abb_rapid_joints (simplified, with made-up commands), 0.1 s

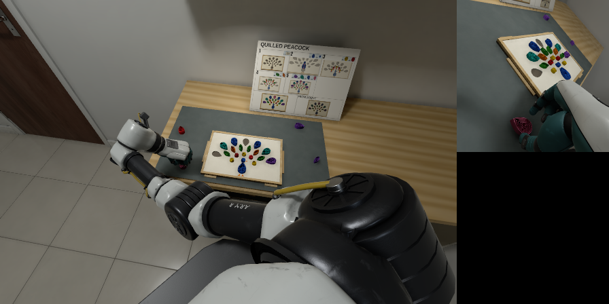R joints 39 -12 47 -41 -106 121, 511 -218 42, 0 0 -100, -44 -90 0, 18, tips 15 23 124, 15 70 125, 6 43 74, -10 40 66, -22 39 59. Torso joints 386. Base. Head -40 52. Camera 57 -51 700, 45 -40 -80, -65 -76 1
MoveAbsJ [38.7,-12.1,47.0,-40.9,-106.0,121.4], v10, fine, tool0;
g_MoveTo 18.4;
Set_thumb [14.8,23.4,124.4];
Set_index [15.4,70.2,125.4];
Set_middle [6.4,43.5,74.0];
Set_ring [-10.3,40.1,65.7];
Set_little [-21.6,39.3,59.2];
Set_torso [385.9];
Set_base [0.0,0.0,0.0];
Set_head [-40.4,52.1];

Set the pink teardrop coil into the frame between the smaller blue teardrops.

MoveAbsJ [38.6,-12.1,47.1,-40.9,-106.0,121.4], v10, fine, tool0;
Set_thumb [14.7,22.9,124.4];
Set_index [14.8,71.1,125.4];
Set_middle [6.3,43.7,73.7];
Set_ring [-10.4,40.2,65.8];
Set_little [-21.4,39.5,59.0];
